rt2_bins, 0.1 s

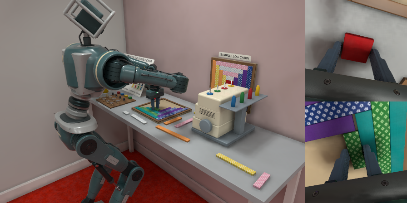R 393 -81 33, 1 1 -100, -100 1 -1, 27. L 534 118 18, 0 -1 -100, -100 -2 0, 54. Base. Camera -463 -1154 610, 57 73 -36, 78 -62 -3

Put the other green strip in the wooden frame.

0 128 128 128 128 128 128 166 128 128 128 128 128 128 223 128 128 128
